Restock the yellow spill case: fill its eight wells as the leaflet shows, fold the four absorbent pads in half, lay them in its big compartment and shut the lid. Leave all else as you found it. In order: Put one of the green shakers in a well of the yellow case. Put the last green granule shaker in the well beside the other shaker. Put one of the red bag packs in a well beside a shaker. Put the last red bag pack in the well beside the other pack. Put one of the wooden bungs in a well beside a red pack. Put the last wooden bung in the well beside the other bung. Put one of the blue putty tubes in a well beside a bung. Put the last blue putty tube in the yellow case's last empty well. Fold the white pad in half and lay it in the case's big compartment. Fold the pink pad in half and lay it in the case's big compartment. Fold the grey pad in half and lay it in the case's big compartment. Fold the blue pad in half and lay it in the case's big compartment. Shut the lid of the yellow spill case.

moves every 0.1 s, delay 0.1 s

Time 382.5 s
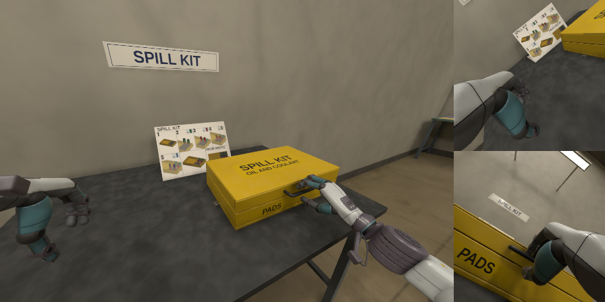C522 R572590371461544581481410540027t521534653i529581654m506582655e656611220 L416571308500600499524499403062t521483653i530401654m506401654e343527197 E475522

R505493488
R505493488
R506493488
R506494489
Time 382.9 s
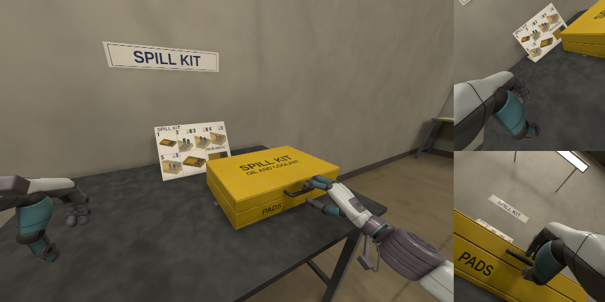C522 R574587366461544581480410540027t521534653i529581654m506581655e657608215 L416571308500600500524499403062t521483653i530401654m506401654e343527197 E475522

R505495491
R503497495
hold
hold
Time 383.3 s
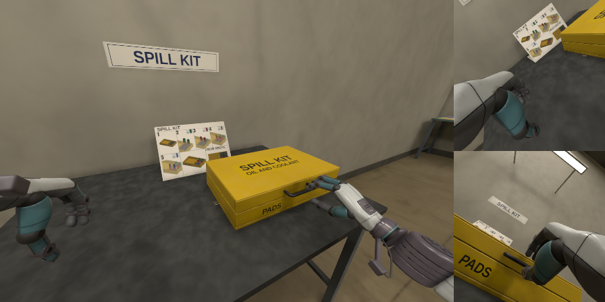C522 R576585362461544581480410540026t521534653i529581654m506581655e658606211 L416571308500600500524500403062t521483653i530401654m506401654e343527198 E475522

hold
R503498498t500496500i500504500m500504500
R508495496t500493500i500508500m500508500
R514490493t500490500i500511500m500511500
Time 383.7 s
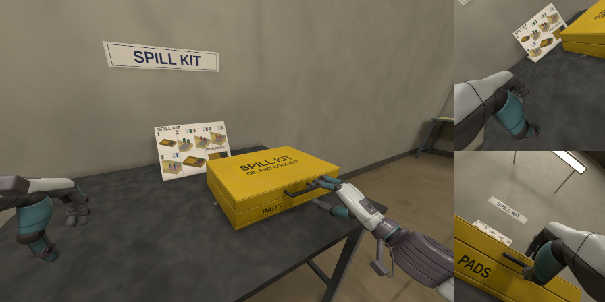C522 R577585362461544581481410540030t521533653i530583654m506583655e658605210 L416571308500600499524499403062t521483653i530401654m506401654e343527197 E475522

R519487491t500489500i500511500m500511500
R523485492t500488500i500511500m500511500
R526484494499500499500t500488500i500511500m500511500
R528482497498500499500t500488500i500511500m500511500
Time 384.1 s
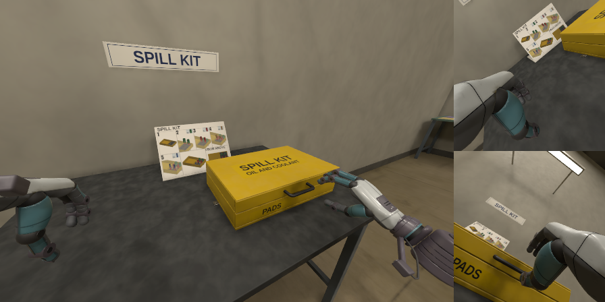C522 R586579359460544580480410540057t521519653i530597654m506597655e660599205 L416571308500600500524500403062t521483653i530401654m506401654e343527198 E475522

R528481498497500499500t500488500i500511500m500511500
R529481499497500499500t500488500i500511500m500511500
R528482499498500499500t500488500i500511500m500512500
R523485499498500499500i500508500
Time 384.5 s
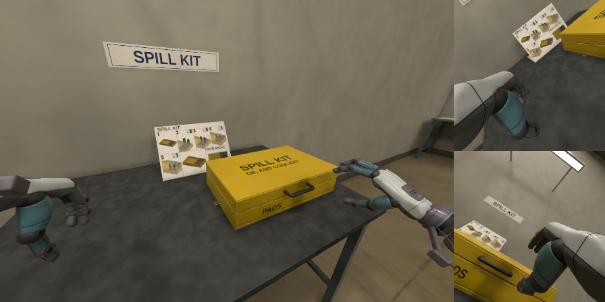C522 R598571358461549578478413544086t521505653i530611655m506611655e666583200 L416571308500600500524500403062t521483653i530401654m506401654e343527197 E475522

R515490499i500505500
R507495500
R503498500
hold
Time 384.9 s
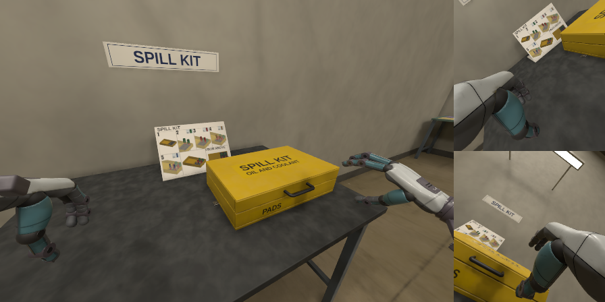C522 R603568357461550577478413545099t521498653i530618655m506617655e668574198 L416571308500600500524500403062t521483653i530401654m506401654e343527198 E475522

hold
hold
hold
hold
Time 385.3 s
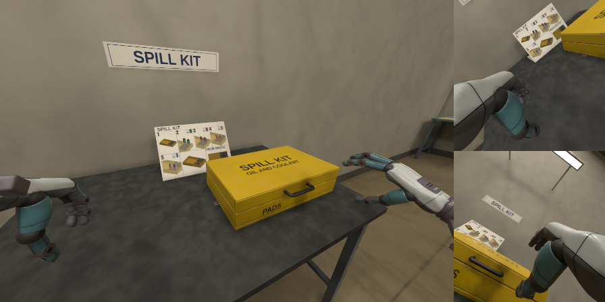C522 R603568357461550577478413545099t521498653i530618655m506617655e668574198 L416571308500600500524500403062t521483653i530401654m506401654e343527198 E475522

hold
hold
hold
hold
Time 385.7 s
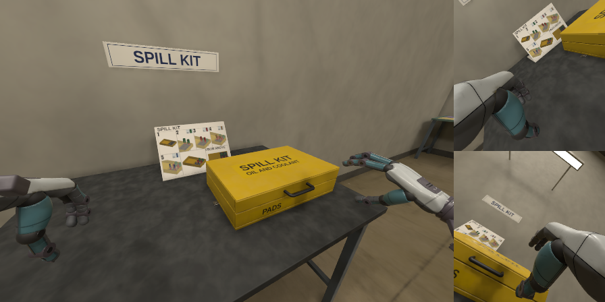C522 R603568357461550577478413545099t521498653i530618655m506617655e668574198 L416571308500600500524500403062t521483653i530401654m506401654e343527197 E475522

done
